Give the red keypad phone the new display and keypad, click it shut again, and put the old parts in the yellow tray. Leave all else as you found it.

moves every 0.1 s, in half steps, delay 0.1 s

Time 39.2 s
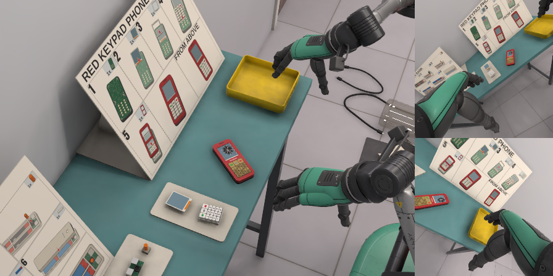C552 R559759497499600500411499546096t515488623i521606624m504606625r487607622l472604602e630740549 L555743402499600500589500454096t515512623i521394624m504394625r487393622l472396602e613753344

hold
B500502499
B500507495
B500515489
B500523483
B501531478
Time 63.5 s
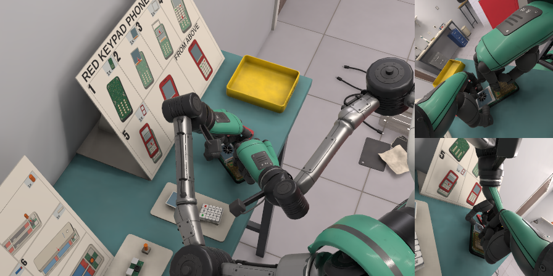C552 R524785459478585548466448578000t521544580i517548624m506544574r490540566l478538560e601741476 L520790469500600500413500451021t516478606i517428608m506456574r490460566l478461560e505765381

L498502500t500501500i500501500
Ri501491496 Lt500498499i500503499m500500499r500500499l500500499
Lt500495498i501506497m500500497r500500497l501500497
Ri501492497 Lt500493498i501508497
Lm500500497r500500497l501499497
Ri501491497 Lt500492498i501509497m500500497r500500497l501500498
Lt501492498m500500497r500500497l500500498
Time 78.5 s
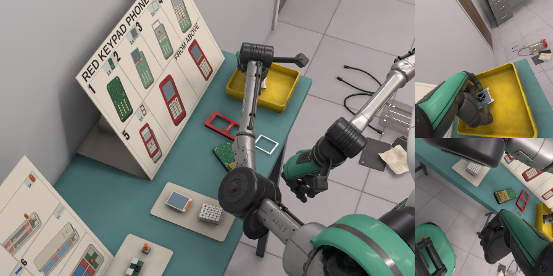C552 R560788438524596488413527542000t521544580i517548625m506544574r490540566l478538560e629732495 L540791523500600500492500400019t517476606i517430607m506455563r490458556l478459551e528756416

hold
L500504498
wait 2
Lt501495499i500505499r500499500
L500502500t500498500i500502500r500499500
L500498500t500501500i500499500r500501500
L500492500t500502500r500501500
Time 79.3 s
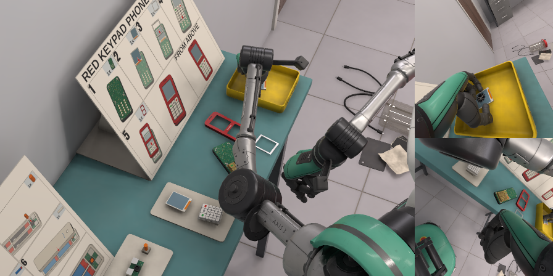C552 R560788438524596488413527542000t521544580i517548625m506544574r490540566l478538560e630732495 L541791523500600500492501400019t517477607i517430607m506455563r490457556l478459551e528756416

L500472498i500498500
L499452492m500501503r500501502l500501501
L494446464m500500506r500501504l501503503
L487456433500502500500m500500506l501502505
L482474415500510500500m500500506r500501506
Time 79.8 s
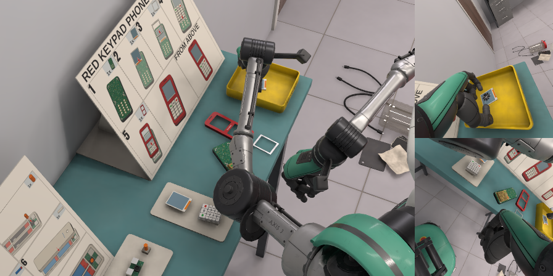C552 R560788439524596488413527542000t521544580i517548625m506544574r490540566l478538560e630732495 L540782519500600501492501400022t517478606i517428607m506456567r490459559l478461553e525755415

L482488415498522500500m500501505
L485500423498532500500m500501504r500500504l500500502
L485500429498536498500r500500502
L487500431498538498500m500500501r500500502l500500502
L487498431498540498500m500500501
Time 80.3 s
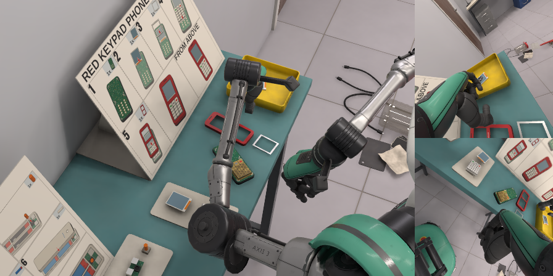C552 R560788439524596488413527542000t521544580i517548625m506544574r490540566l478538560e630732495 L535780497500600501468501405021t517478606i517428607m506457574r490460565l478461558e512762397

L487500429498540500500l501500502e471502452
L485500429498540500500
L485500431498538498500
L485500431498538498500
L487498431498540498500
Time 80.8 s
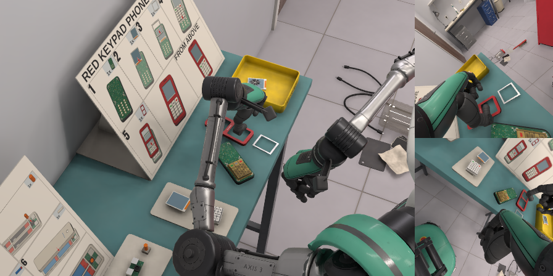C552 R560788438524596488413527542000t521544580i517548625m506544574r490540566l478538560e630732495 L532780480500600501438500421021t517478606i517428607m506457574r490460566l479461560e506763385

L487500431498540498500
L485500433498540500500
L485502431498538500500
L485506431498532498500
L488514435498524498500
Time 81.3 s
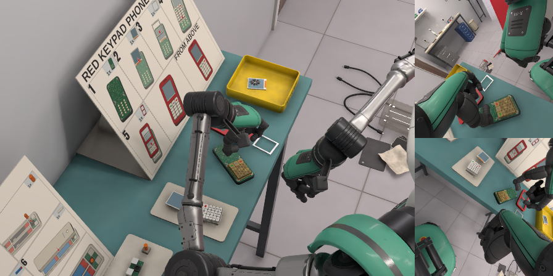C552 R560788439524596488413527542000t521544580i517548625m506544574r490540566l478538560e630732495 L528780463499600500417500445021t517478606i517428607m506457574r490460566l479461560e502763375

L491526457
L497532478
L499524492
hold
L500500500
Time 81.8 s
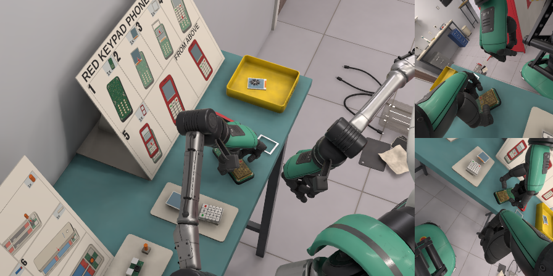C552 R560788439524596488413527542000t521544580i517548625m506544574r490540566l478538560e630732495 L527786456500600500414500449021t517478606i517428607m506457574r490460566l479461560e502765369

hold
hold
L500506500500502500500
L500514500500504500500
L500518500
L500518498
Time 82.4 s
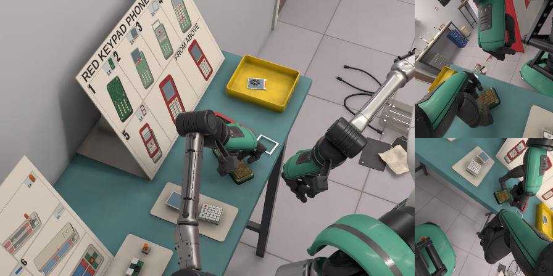C552 R560788438524596488413527542000t521544580i517548625m506544574r490540566l478538560e630732495 L527788456500600500413500451021t517478606i517428607m506457574r490460566l479461560e503766369

L500514498
L500510500
hold
hold
hold
